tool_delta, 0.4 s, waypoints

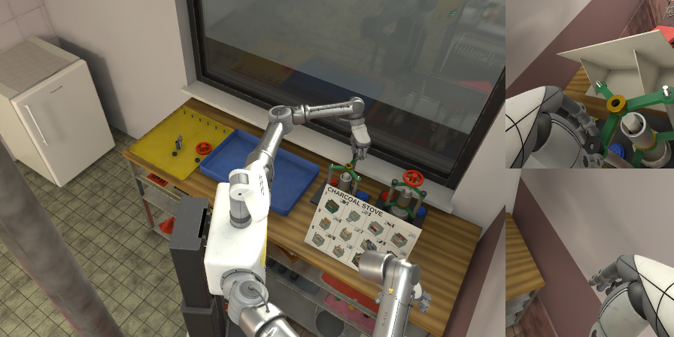R 418 1152 532, 0 100 0, 100 0 -8, 104, tips 9 -10 133, 25 112 135, 6 113 135, -11 113 131. L 468 1371 1335, 1 100 0, -36 1 93, 21, tips 16 -32 134, 26 -69 135, 7 -70 135, -11 -46 61. Base. Camera 2407, -1 74 67, 100 1 0

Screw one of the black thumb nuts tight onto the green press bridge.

R499500500500500500500t500500500m500500500r500500500 L500497499500501553501t500500499i500499500m500499500r500500500 B500500500
